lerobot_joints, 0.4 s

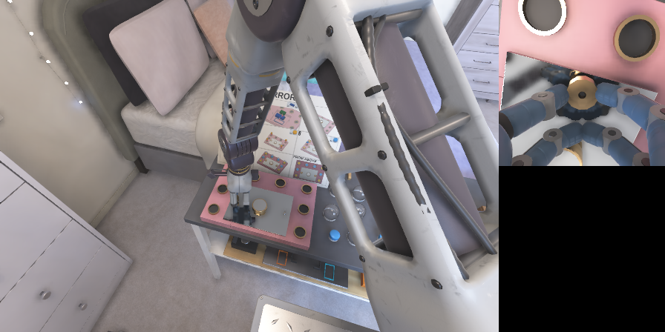R joints -43 47 112 1 20 25, 613 346 52, 0 0 -100, 96 29 0, 20, tips 18 -17 147, 18 19 146, -18 6 142, -18 -5 142. Torso joints 485. Base. Camera 247 211 672, 62 18 -76, 28 -96 0
{"j1.pos": -42.9, "j2.pos": 47.5, "j3.pos": 112.3, "j4.pos": 0.9, "j5.pos": 20.2, "j6.pos": 25.3, "grip.pos": 16, "thumb_x.pos": 18.1, "thumb_y.pos": -17.3, "thumb_z.pos": 146.6, "index_x.pos": 18.4, "index_y.pos": 18.9, "index_z.pos": 146.4, "middle_x.pos": -18.4, "middle_y.pos": 5.8, "middle_z.pos": 142.4, "ring_x.pos": -18.4, "ring_y.pos": -5.4, "ring_z.pos": 142.2, "t1.pos": 485.3, "forward.pos": 0.0, "left.pos": 0.0, "turn_left.pos": 0.0}

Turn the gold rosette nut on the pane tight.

{"j1.pos": -44.6, "j2.pos": 46.9, "j3.pos": 114.0, "j4.pos": -0.3, "j5.pos": 19.0, "j6.pos": 81.2, "grip.pos": 4, "thumb_x.pos": 18.1, "thumb_y.pos": -0.5, "thumb_z.pos": 139.5, "index_x.pos": 18.4, "index_y.pos": -5.8, "index_z.pos": 136.4, "middle_x.pos": -18.4, "middle_y.pos": -4.8, "middle_z.pos": 136.6, "ring_x.pos": -18.4, "ring_y.pos": 5.0, "ring_z.pos": 136.6, "t1.pos": 485.3, "forward.pos": 0.0, "left.pos": -0.2, "turn_left.pos": 0.0}
